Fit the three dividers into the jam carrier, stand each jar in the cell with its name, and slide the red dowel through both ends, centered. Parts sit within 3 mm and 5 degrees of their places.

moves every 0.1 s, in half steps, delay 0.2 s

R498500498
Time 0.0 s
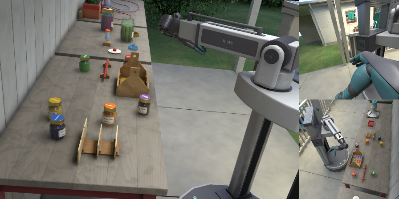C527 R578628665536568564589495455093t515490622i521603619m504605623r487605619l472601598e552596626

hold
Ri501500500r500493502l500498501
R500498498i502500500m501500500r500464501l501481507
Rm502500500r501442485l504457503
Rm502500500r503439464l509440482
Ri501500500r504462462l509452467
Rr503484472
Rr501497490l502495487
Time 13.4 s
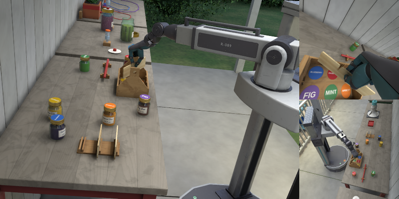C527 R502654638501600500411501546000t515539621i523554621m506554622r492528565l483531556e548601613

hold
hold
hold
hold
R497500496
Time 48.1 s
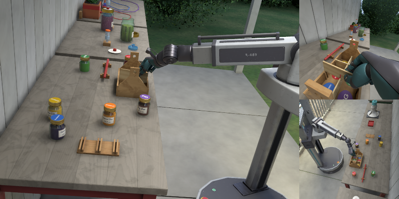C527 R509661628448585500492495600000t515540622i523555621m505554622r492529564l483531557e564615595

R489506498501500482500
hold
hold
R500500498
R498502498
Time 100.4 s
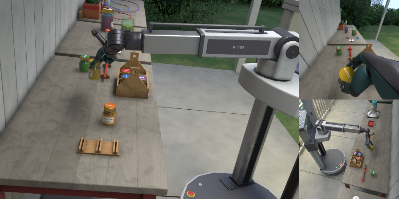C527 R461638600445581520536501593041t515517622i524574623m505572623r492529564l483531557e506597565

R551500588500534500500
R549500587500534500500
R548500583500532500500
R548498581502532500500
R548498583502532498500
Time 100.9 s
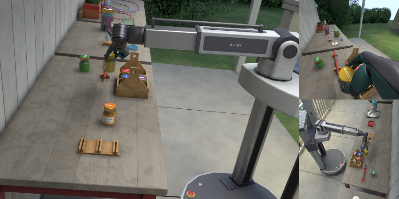C527 R477638626455581536565502576041t515517622i524574623m505572623r492529564l483531557e509597581

R548500583500532498500
R546500581500532500500
R543506575500530500500
R537520566500524500500
R528534552500516500500
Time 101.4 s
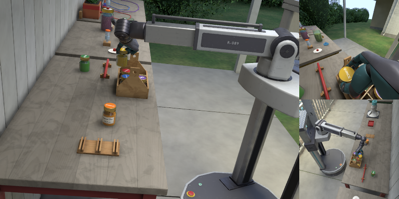C527 R490640648467582547583502555041t515517622i524574623m505572623r492529564l483531557e509597600

R518540533502510500500
R507530515
R503514504t502523494m501490497
hold
hold
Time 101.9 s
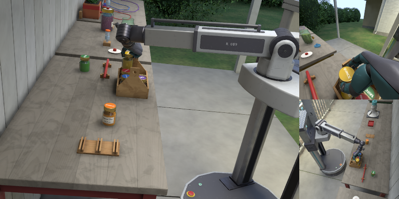C527 R493647655470581550587502550041t515517622i524574623m506572623r492529564l483531557e510605607

hold
hold
hold
R499496496
hold
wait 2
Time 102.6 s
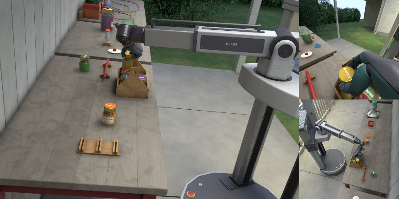C527 R493647654470581550587502550041t514517622i524573623m506572623r492529564l483531557e510604607

R498516498
R498532498500502502500
R498546498
R500552498
R500550498502500500500
R500544498
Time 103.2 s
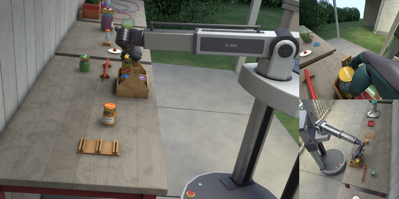C527 R493655654469581550587502549041t514517622i524573623m506572623r492529564l483531557e509612607

R500532498
R500522498
hold
R500502498
hold
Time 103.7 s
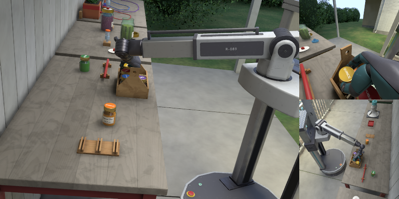C527 R493664654470580551587502549041t515517622i524574623m507572623r492529564l483531557e509619607

hold
R498502500t502518496i498490498m500493498
Rt501506499i499497499m500497499r500500499
Rt500499500i500501500m500501500r500500501l499500500
Rr499500500l499500500
Ri500501500m500501500r500500499l501500500
R498502498t500499500m500501500r500500499l501500500
Rt500497500i500503500m500503500
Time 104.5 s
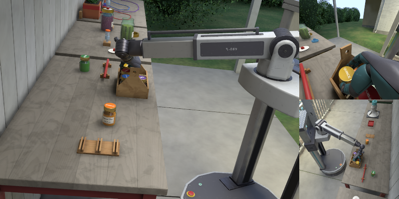C527 R493664654470581551587502549046t515515622i524576623m506574623r492529564l483531556e509619607

Rt500494500i500508500m500509500r500500503l500500502
Rt500496500m500510500l500500508
Rt500499500m500506500r499501509l500499508
Rt500502500i500501500l500501509
Rl500501504
Rr500501503l500501502
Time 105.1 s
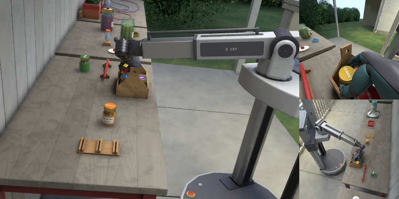C527 R493664654470581551587502549058t515511622i524584623m507584623r492529573l482530564e509620607

Rr500501503l500501502
hold
R502496498t500498500i500502500m500502500r500501502l500501504
R506482489t500497500
R512466475500498500500m500502500
R514454457500492500500
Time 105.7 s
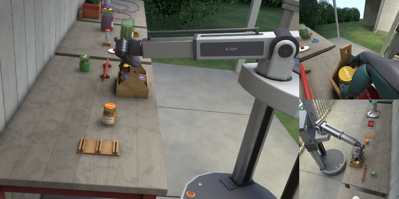C527 R494663653470581551587502549060t515510622i524585623m507585623r491531578l482532569e510618606

R511450441500486502500
R506452426500476502500
R503456416502468502500
R502460412502464502500
R500458411500462502500
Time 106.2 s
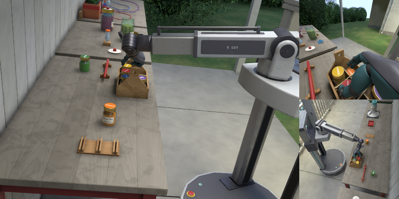C527 R496649634459580544575502566062t515509622i524585623m507586623r491531578l482532570e521608591

R500458411500462502500
R500460411502464502500
R500462411502464502500
R498466411500462502500
R498476411500462502500
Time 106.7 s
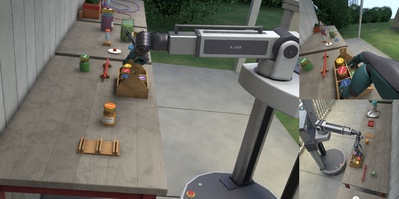C527 R496638610445579528548502587062t515509622i524585623m507586623r491531578l482532570e535599572

R498484413500464502500
R498498411500464502500
R498512411500462502500
R498522413500462502500
R498528413500462502500
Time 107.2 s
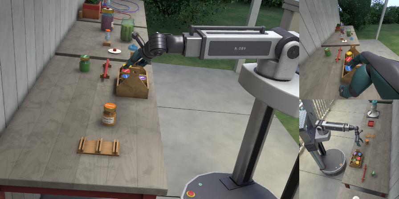C527 R495637588438578511520502598062t515509622i524585623m507586623r491531578l482532570e548597559

R498532413500464502500
R498534413500464502500
R496536413500462502500
R494536414500462500500
R489540419500466500500
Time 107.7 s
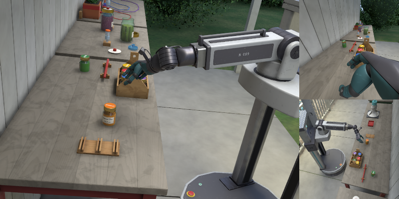C527 R494645561436576489483500598062t515509622i524585623m507586623r491531578l482532570e557604548

R483544430500472502500
R477544453498482500500
R475536474498492500500
R482522491
hold
